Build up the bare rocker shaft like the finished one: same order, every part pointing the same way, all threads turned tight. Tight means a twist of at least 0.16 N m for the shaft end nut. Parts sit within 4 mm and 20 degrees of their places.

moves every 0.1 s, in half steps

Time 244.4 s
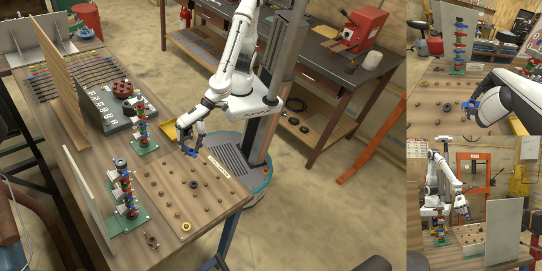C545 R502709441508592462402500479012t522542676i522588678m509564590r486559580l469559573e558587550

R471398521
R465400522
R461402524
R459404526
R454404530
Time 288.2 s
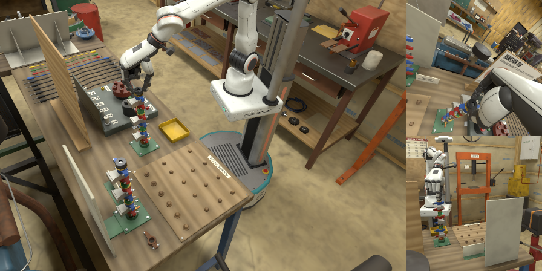C545 R448661474501600499401500484012t516542676i523588678m509562593r486558582l469558575e553587557

R502498504502574500500t511521494m500501497r500502498l500501498
R502498504504562500500
R504498504504542500500t517522494i502478492m500502498r500502499
R504500510504522498500t508521494r499502499
R505498512502508498500
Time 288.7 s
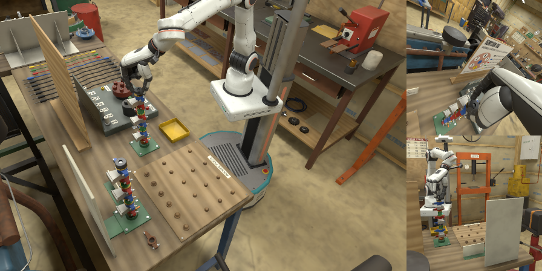C545 R447661473499600499404499529012t522543676i524587678m509564589r486560580l469559573e548589548

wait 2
Rt503511497i501488496
Rt500501500i500499500
Rt500499500i500501500
Rt499498500i499501500
Rt499498499i500500499
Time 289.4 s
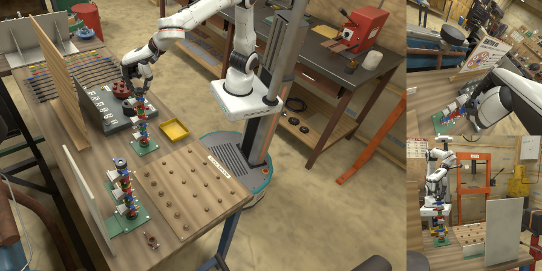C545 R448661474500600500405500530016t522540676i523591679m509564589r485561580l469559573e548589548

Rt499498500i500501500
Rt500494500i500507499m500499505r500499502l500499502
Rt500495501i499508500m500497510r500499505l501497507
Rt500497501i498506500m500498512r500498505l501498505
Rm499499510r500498509l501498508
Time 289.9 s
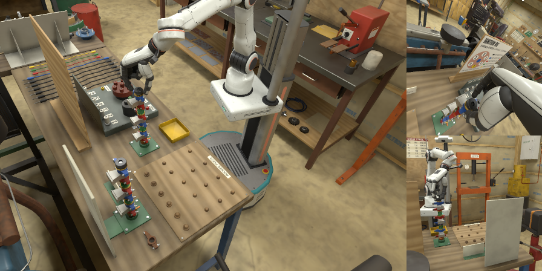C545 R448661474500600500405500530024t521535676i522599678m509561598r485559584l469557578e548589548

R500498502500494500500i499499500m499501507l501499506
R500498502500482500500m500500503r500499507
R502498502500468500500m500501502r500500503l501500502
R502496504500456500500r500500502l501500501
R502496504498452500500r500500501
